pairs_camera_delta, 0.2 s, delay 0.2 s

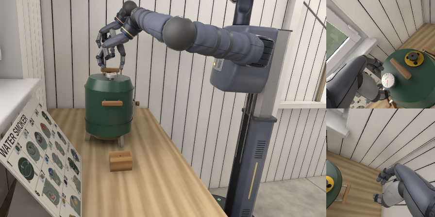R -280 -299 1195, -9 95 30, -100 -8 -2, 30, tips 14 24 124, 24 69 125, 6 69 125, -10 40 66, -22 39 59. L -209 -174 981, -8 95 31, 99 5 10, 54, tips 14 -11 125, 25 -80 125, 7 -80 126, -10 -42 57, -22 -41 51. Base. Camera 1251, 8 -95 -30

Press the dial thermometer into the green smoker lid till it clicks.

R: position x=+0 y=+0 z=-1 grip=-1 thumb thumb_x=+0 thumb_y=+0 thumb_z=+0 index index_x=+0 index_y=-1 index_z=-1 middle middle_x=+0 middle_y=+0 middle_z=+1 ring ring_x=+0 ring_y=+0 ring_z=-1 little little_x=+0 little_y=+0 little_z=+0 | L: position x=+63 y=-15 z=-65 rotation rx=+0.1 ry=-1.4 rz=-0.3 grip=+12 thumb thumb_x=+0 thumb_y=+6 thumb_z=+0 index index_x=-1 index_y=-8 index_z=+0 middle middle_x=+0 middle_y=-8 middle_z=+0 ring ring_x=+0 ring_y=+1 ring_z=+5 little little_x=+1 little_y=+2 little_z=+7 | base forward=+0 left=+0 turn_left=+0.0
